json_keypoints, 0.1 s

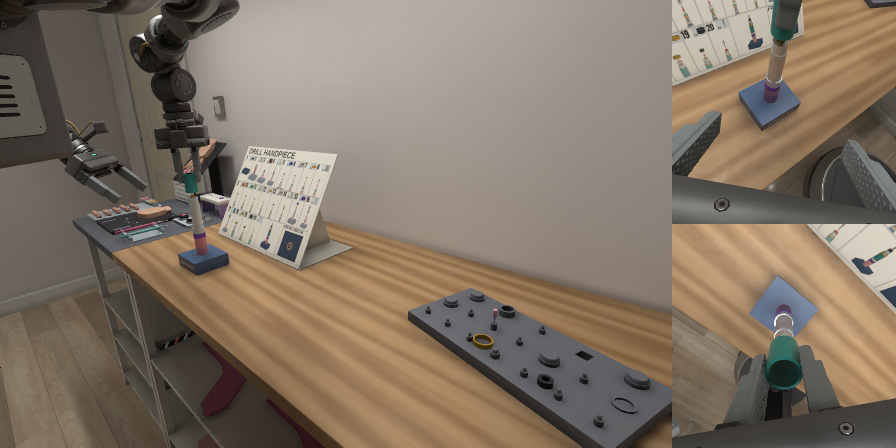R 590 -7 232, 0 0 -100, 30 -95 0, 28. L 542 130 210, 13 -72 -68, -98 -18 0, 110. Camera -221 -543 390, 93 21 -31, 20 -98 -5
{"right": {"points": [590.6, -6.6, 352.4, 583.2, 16.0, 232.3, 597.8, -30.1, 232.5]}, "left": {"points": [525.7, 216.9, 291.5, 477.9, 118.3, 210.2, 605.8, 141.6, 210.5]}}

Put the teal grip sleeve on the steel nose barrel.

{"right": {"points": [590.7, -6.5, 333.2, 587.7, 2.6, 213.2, 593.7, -16.4, 213.2]}, "left": {"points": [525.8, 216.6, 291.5, 477.9, 118.0, 210.1, 605.8, 141.3, 210.5]}}
